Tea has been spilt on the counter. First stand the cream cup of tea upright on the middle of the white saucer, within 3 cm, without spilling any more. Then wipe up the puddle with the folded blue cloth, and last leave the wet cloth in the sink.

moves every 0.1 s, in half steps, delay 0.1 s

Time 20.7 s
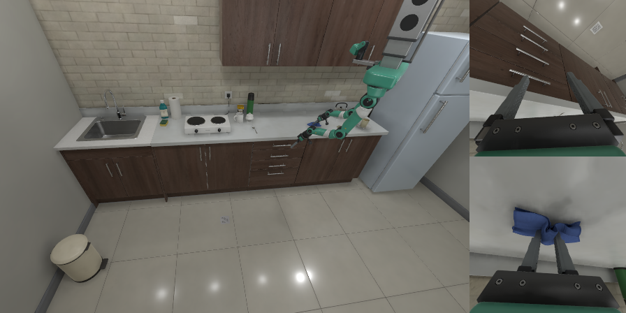C539 R729774753477581554408500462023e776699674 L646776646464588532433500425080e711702588

R503508494498500498490
R503508494498500500491
R503508496498500498492
R503508496498500498494
R503508496498500498494
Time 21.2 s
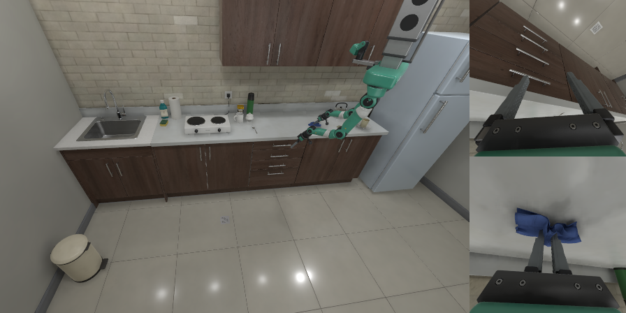C539 R730774753478581554408500461012e776699674 L646776646464588532433500425080e711702588

R503508494498502500494
R505504495
R514494496
R526480497
R542462501500502500500
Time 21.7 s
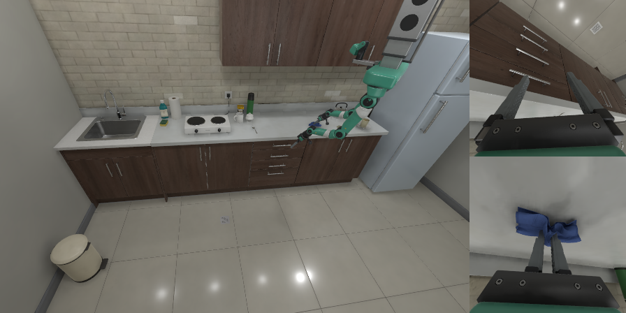C539 R731773753478582553408500462012e776699674 L646776646464588532433500425080e711702588

R559452507502504500500
R576456509504508501500
R592470511504514501500
R604486511504520501500
R612498512502526500500
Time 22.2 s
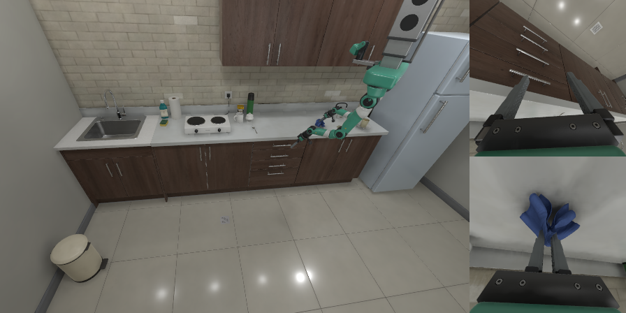C539 R747764755480581556405499467011e784703667 L646776646464588532433500425080e711702588

R616506512500526498500
R614508512498526498500
R610506511498526498500
R596506508500524498500
R569504506500518498500
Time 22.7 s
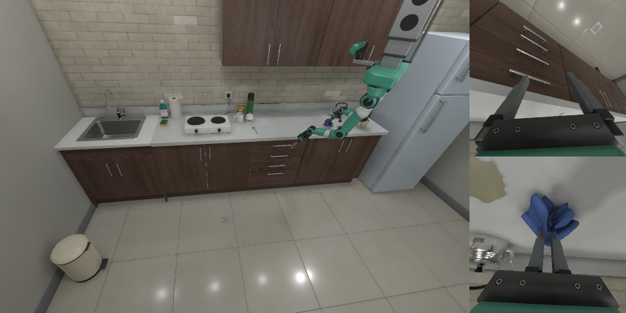C539 R773765758491581558401499486011e790704663 L646776646464588532433500425080e711702588

R543502505
hold
R506500501500502500500
hold
R500500500500502500500
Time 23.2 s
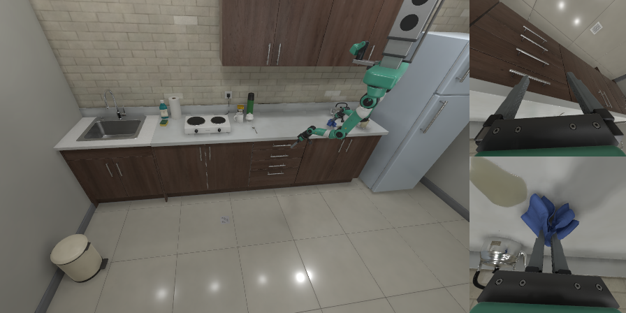C539 R781765758495581558400500492011e792704663 L646776646464588532433500425080e711702588

hold
hold
R512512499500504500500
R528522497498508500500
R546536494498512500500
